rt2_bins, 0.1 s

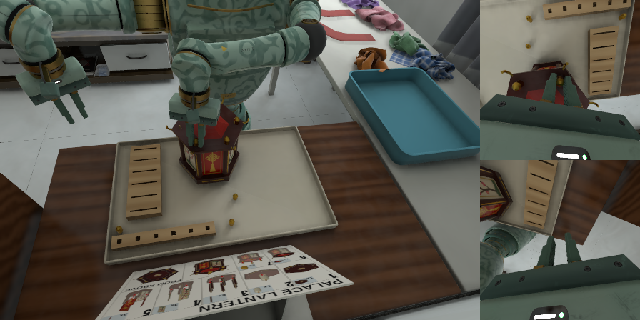R 449 -419 267, 0 1 -100, 49 -87 0, 20. L 507 -151 197, 17 -5 -98, -35 -94 -1, 15. Base. Camera 954 -164 721, -57 17 -80, 20 98 7

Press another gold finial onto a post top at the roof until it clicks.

0 128 128 128 128 128 128 208 128 128 126 128 128 128 255 128 128 128
